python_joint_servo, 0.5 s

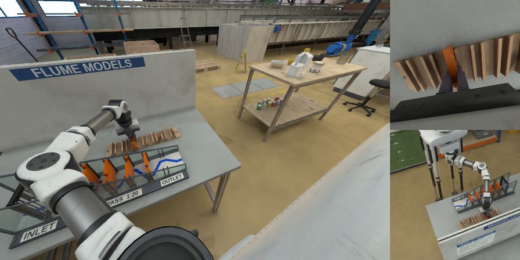R joints -35 96 100 68 81 83 -27, 877 15 43, 1 -1 -100, -10 -100 1, 11. Torso joints 643. Base. Camera 243 -41 591, 65 -36 -67, -49 -87 0
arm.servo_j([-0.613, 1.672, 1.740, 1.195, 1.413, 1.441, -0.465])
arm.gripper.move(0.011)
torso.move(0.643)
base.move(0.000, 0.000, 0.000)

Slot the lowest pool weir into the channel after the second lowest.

arm.servo_j([-0.626, 1.715, 1.709, 1.218, 1.385, 1.482, -0.433])
arm.gripper.move(0.000)
